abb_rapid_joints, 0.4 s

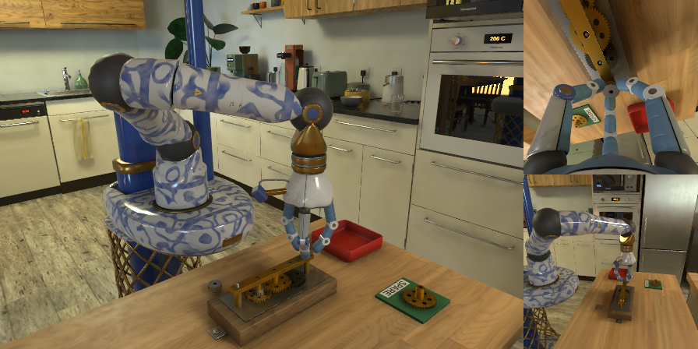R joints 52 60 85 105 -61 79 -76, 502 10 938, -1 0 -100, -57 82 0, 20, tips 0 -18 146, 16 9 147, -16 8 146. Torso joints 509. Base. Camera 932 -462 1288, -72 62 -31, 65 76 -2
MoveAbsJ [52.2,59.6,85.2,105.2,-61.3,78.8,-76.3], vmax, fine, tool0;
g_MoveTo 19.9;
Set_thumb [0.0,-18.2,146.0];
Set_index [15.8,9.0,146.7];
Set_middle [-15.6,7.8,145.9];
Set_torso [509.3];
Set_base [0.0,0.0,0.0];

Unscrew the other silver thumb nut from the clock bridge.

MoveAbsJ [52.4,66.9,91.2,105.2,-67.3,85.8,-127.7], vmax, fine, tool0;
g_MoveTo 5.0;
Set_thumb [0.0,-9.7,142.3];
Set_index [5.5,2.2,141.6];
Set_middle [-4.3,3.9,140.6];
Set_torso [508.4];
Set_base [0.0,0.1,0.0];
